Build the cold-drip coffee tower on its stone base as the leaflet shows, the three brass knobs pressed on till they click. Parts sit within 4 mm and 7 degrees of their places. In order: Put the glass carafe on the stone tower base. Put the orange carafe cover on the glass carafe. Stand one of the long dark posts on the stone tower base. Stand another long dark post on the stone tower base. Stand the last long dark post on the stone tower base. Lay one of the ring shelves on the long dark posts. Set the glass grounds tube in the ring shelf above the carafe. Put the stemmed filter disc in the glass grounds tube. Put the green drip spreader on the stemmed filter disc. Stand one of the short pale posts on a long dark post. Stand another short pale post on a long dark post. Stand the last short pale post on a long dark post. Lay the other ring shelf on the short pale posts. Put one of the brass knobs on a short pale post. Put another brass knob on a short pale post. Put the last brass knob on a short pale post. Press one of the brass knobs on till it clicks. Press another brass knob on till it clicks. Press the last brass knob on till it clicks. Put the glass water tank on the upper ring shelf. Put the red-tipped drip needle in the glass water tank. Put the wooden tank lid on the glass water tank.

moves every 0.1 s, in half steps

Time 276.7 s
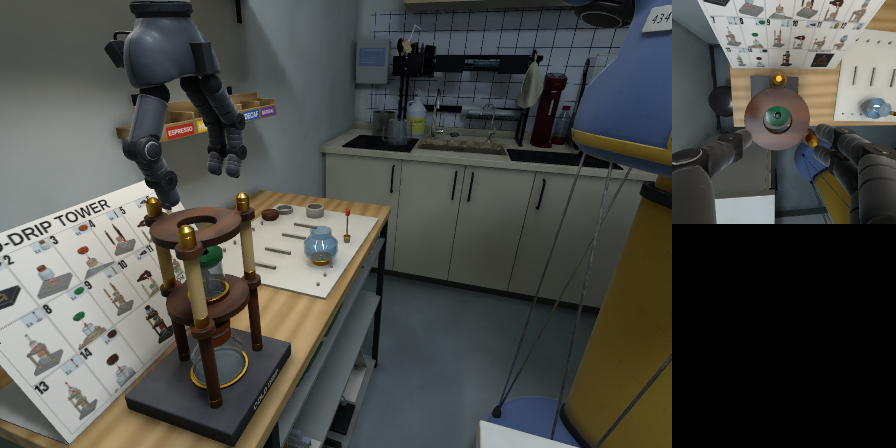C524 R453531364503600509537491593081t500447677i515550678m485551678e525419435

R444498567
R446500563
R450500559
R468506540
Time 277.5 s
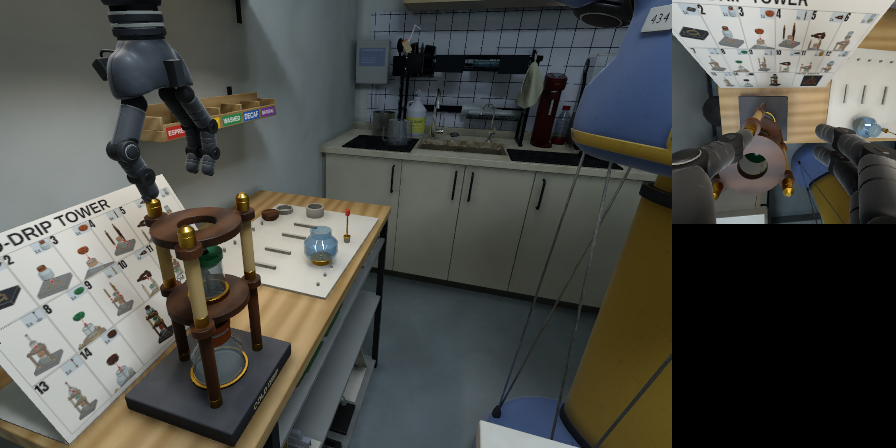C524 R440536379503600508537491593079t500448676i515550678m485551678e522423441

R504534500
R504544502
R504550504
R506548506
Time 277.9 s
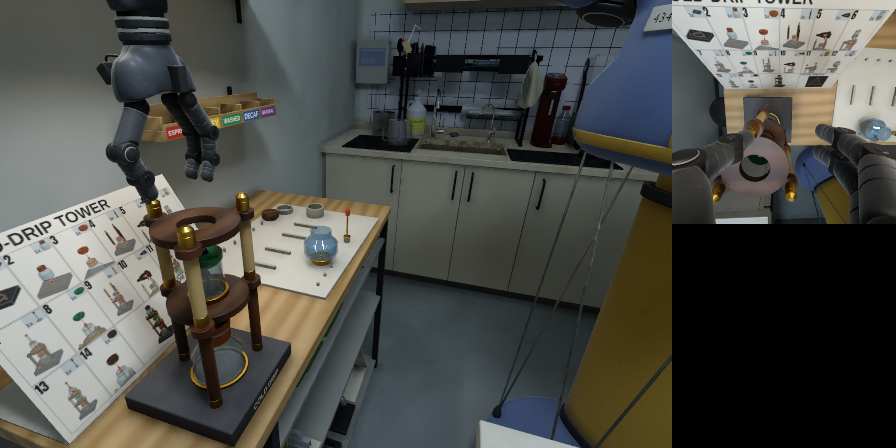C524 R439537378500600504537496593077t500450675i515550678m485551678e520425445

R506542506t500497502
R508522504t500496503e511518441
R510502505
R510500505t500495503
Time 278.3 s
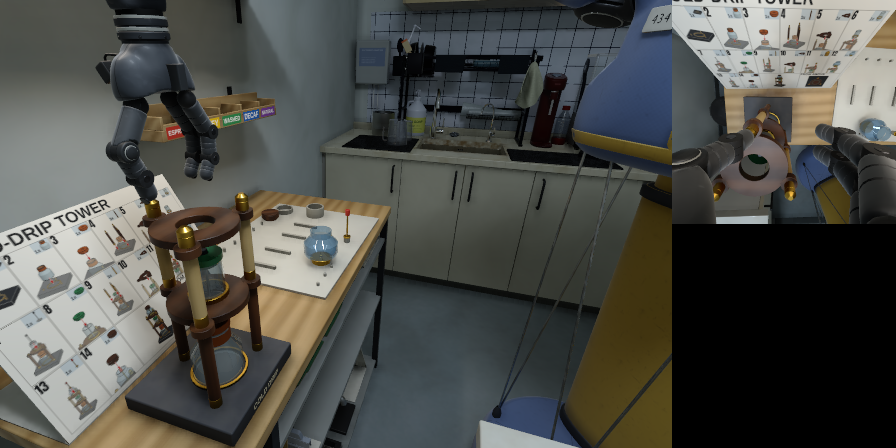C524 R439537379501600505537495593079t500449677i515550678m485551678e521423445

hold
R510506503
hold
hold
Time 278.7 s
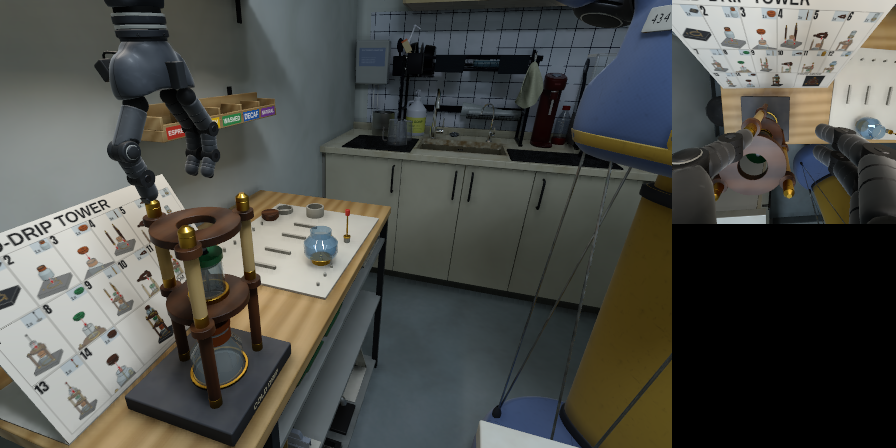C524 R440536379502600507537493593080t500447677i515550678m485551678e521423443

hold
R510486503
R520466503
R548468509t500499500
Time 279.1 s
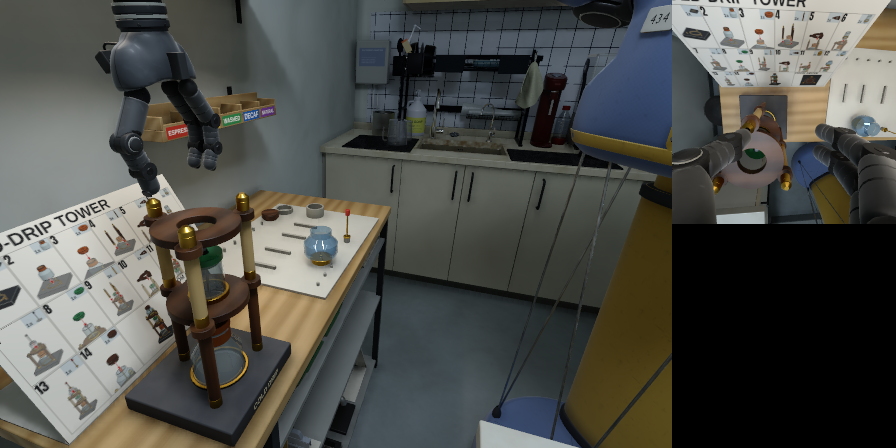C524 R442533379502600508537491593083t500445678i515550678m485551678e522420443

R575482514t500502499
R589492519
R589496519t500502499
R587498517
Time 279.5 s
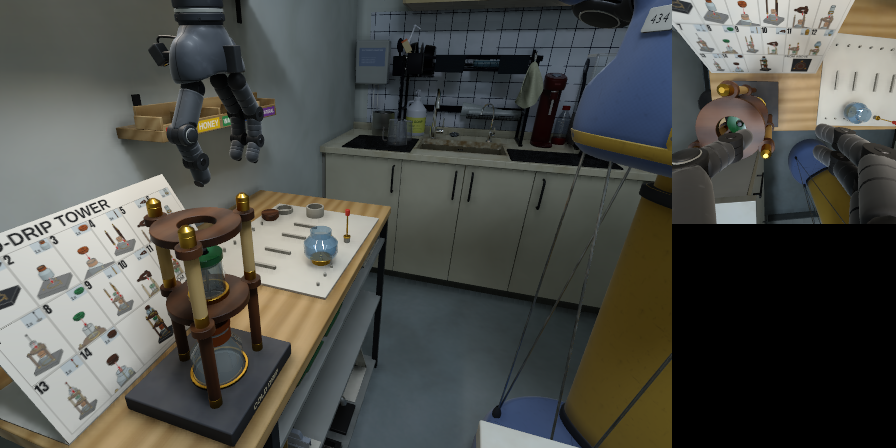C524 R459531383502600509537491593080t500448677i515550678m485551678e521412457

R581502515
R560508507
R536516504
R516522501
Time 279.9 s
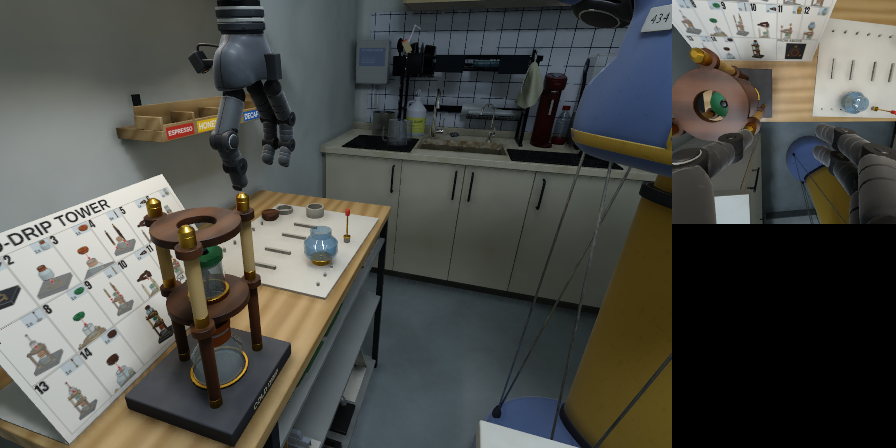C524 R470534385502600509537491593080t500448677i515550678m485551678e521411466

R506524498
R504528498
R504534500
R504542504
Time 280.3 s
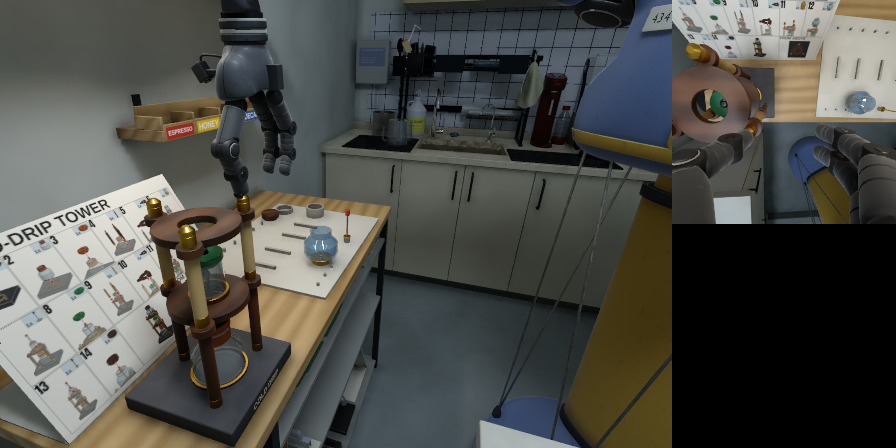C524 R470537384501600506537494593079t500449675i515550678m485551678e520413468

R504548506
R502548506t500499502
R502542504
R504522504t500498503
